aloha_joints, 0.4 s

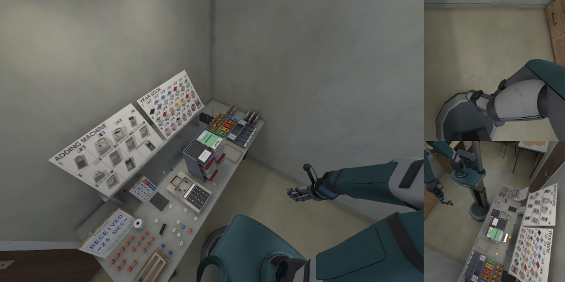R joints 0 16 139 25 47, 362 34 397, -41 44 -80, 55 -58 -60, 0, tips 49 49 118, 21 48 122, 6 38 106. Torso joints 935. Base. Camera -5 218 1077, 46 36 -81, 62 -79 0
[0.004, 0.273, 2.420, 0.444, 0.814, 0.00, 0.049, 0.049, 0.118, 0.021, 0.048, 0.122, 0.006, 0.038, 0.106, 0.935, 0.000, 0.000, 0.000]

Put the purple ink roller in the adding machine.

[0.004, 0.279, 2.414, 0.447, 0.813, 0.00, 0.048, 0.048, 0.117, 0.021, 0.048, 0.121, 0.006, 0.038, 0.105, 0.935, -0.034, 0.000, 0.000]
